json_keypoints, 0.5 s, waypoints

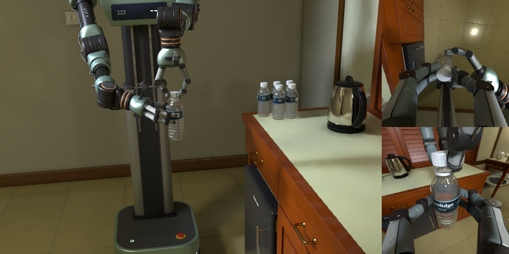R 666 85 190, 33 91 -26, 94 -35 0, 44, tips 0 -30 145, 12 30 146, -12 31 146. L 674 87 265, 0 0 -100, 4 -100 0, 19, tips 0 18 145, 12 -15 145, -12 -21 147. Camera 2090 -8 642, -94 10 -33, 12 99 -4
{"right": {"points": [626.3, -24.1, 221.3, 636.2, 95.7, 189.9, 696.3, 73.5, 189.7], "thumb": [0.0, -30.3, 144.6], "index": [11.5, 30.5, 146.0], "middle": [-11.5, 31.2, 146.1]}, "left": {"points": [673.2, 86.8, 385.1, 674.6, 67.0, 265.1, 672.9, 106.2, 265.0], "thumb": [0.0, 18.4, 144.6], "index": [11.5, -15.3, 145.3], "middle": [-11.5, -20.5, 146.5]}}

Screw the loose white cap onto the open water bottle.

{"right": {"points": [627.0, -24.1, 220.3, 643.1, 93.3, 189.5, 689.4, 76.7, 189.6], "thumb": [0.0, 0.2, 132.9], "index": [11.5, 7.0, 138.7], "middle": [-11.5, 6.7, 138.8]}, "left": {"points": [672.0, 89.6, 381.1, 672.5, 76.6, 261.2, 671.5, 101.0, 261.0], "thumb": [0.0, 3.4, 138.1], "index": [11.5, -10.0, 143.4], "middle": [-11.5, -2.7, 139.6]}}
